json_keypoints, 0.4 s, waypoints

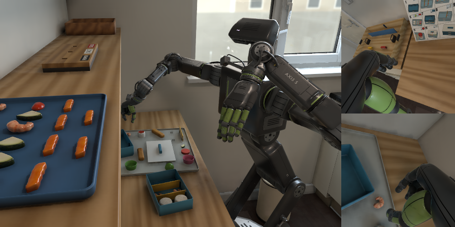R 462 -429 103, 0 0 -100, 52 -85 0, 20, tips 15 22 124, 16 72 125, 6 43 74, -10 41 66, -22 39 59. L 376 333 375, -1 1 -100, -90 -43 0, 96, tips 15 12 123, 21 -106 124, 4 -106 125, -13 -107 122, -28 -104 102. Base. Camera 848 926 740, -39 -83 -40, -91 42 0
{"right": {"points": [461.4, -429.4, 222.7, 451.4, -412.1, 102.7, 472.4, -446.7, 102.8], "thumb": [15.1, 22.0, 124.2], "index": [15.5, 71.5, 125.4], "middle": [6.4, 43.4, 73.9], "ring": [-9.7, 40.7, 65.6], "little": [-21.7, 39.3, 59.3]}, "left": {"points": [376.9, 332.4, 494.8, 323.7, 308.4, 375.0, 428.6, 358.0, 374.7], "thumb": [15.0, 12.0, 123.1], "index": [21.1, -105.7, 124.2], "middle": [4.0, -106.2, 125.3], "ring": [-12.6, -106.9, 121.5], "little": [-28.1, -104.4, 102.2]}, "base": [0.0, 0.0, 0.000]}

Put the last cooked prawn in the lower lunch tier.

{"right": {"points": [453.4, -424.0, 219.3, 452.3, -404.0, 99.2, 456.5, -444.1, 99.3], "thumb": [15.2, 21.9, 124.2], "index": [15.6, 71.5, 125.3], "middle": [6.4, 43.5, 74.1], "ring": [-9.8, 40.8, 65.2], "little": [-21.6, 38.6, 59.1]}, "left": {"points": [377.0, 332.4, 494.8, 323.8, 308.5, 375.0, 428.7, 358.0, 374.7]}}
